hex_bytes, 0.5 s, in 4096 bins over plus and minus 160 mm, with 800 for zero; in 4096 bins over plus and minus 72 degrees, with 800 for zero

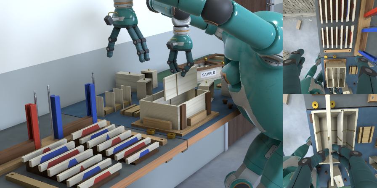R 132 401 1714, -2 100 2, -80 -3 59, 2, tips 0 -8 145, 12 11 146, -12 11 146. L -59 270 1434, 1 100 0, -75 1 66, 126, tips 0 75 145, 12 -74 147, -12 -74 147. Base. Camera 598, -1 27 96, 100 5 0

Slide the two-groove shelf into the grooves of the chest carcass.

80F7F28807DC805801FFF800800800800800800800800800800800800800800800000800800800800800800800800800800800800
